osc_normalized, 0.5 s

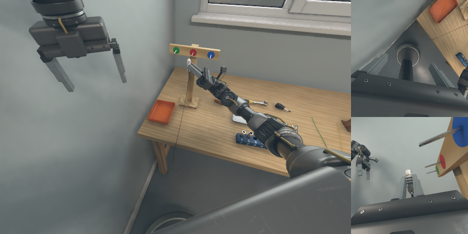R 674 -264 325, 32 72 62, 92 -39 -3, 17. L 452 72 459, 0 0 -100, 0 -100 0, 110. Camera 125 -23 653, 63 -19 -75, -29 -96 0

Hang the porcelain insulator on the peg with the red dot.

[0.008, -0.005, 0.012, 0.003, -0.012, 0.015, 1.00, 0.000, 0.000, 0.000, 0.000, 0.000, 0.000, -1.00]
